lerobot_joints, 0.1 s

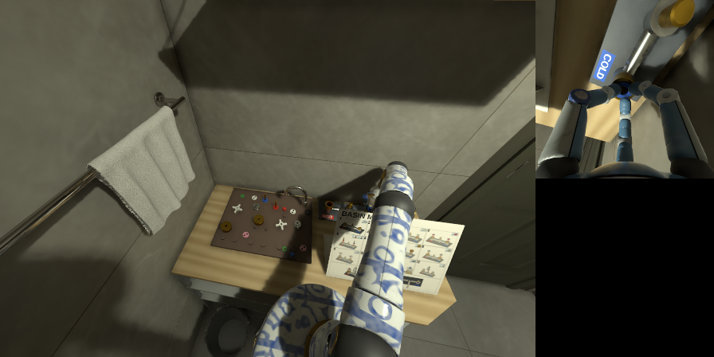R joints 19 75 -11 39 11 67 -24, 657 -243 76, 0 0 -100, 100 -4 0, 15, tips 0 -15 146, 15 6 146, -12 8 146. Torso joints 528. Base. Camera 20 165 835, 70 13 -71, 18 -98 0
{"j1.pos": 18.8, "j2.pos": 75.0, "j3.pos": -10.7, "j4.pos": 38.6, "j5.pos": 11.4, "j6.pos": 67.3, "j7.pos": -23.9, "grip.pos": 10, "thumb_x.pos": 0.0, "thumb_y.pos": -15.2, "thumb_z.pos": 145.7, "index_x.pos": 14.6, "index_y.pos": 6.5, "index_z.pos": 145.7, "middle_x.pos": -12.3, "middle_y.pos": 8.2, "middle_z.pos": 145.7, "t1.pos": 527.9, "forward.pos": 0.0, "left.pos": 0.0, "turn_left.pos": 0.0}

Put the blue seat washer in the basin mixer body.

{"j1.pos": 18.8, "j2.pos": 75.3, "j3.pos": -10.7, "j4.pos": 38.3, "j5.pos": 11.4, "j6.pos": 67.4, "j7.pos": -23.9, "grip.pos": 0, "thumb_x.pos": 0.0, "thumb_y.pos": -8.2, "thumb_z.pos": 141.7, "index_x.pos": 4.6, "index_y.pos": 2.5, "index_z.pos": 139.7, "middle_x.pos": -3.3, "middle_y.pos": 2.2, "middle_z.pos": 139.7, "t1.pos": 527.8, "forward.pos": 0.1, "left.pos": 0.1, "turn_left.pos": 0.0}
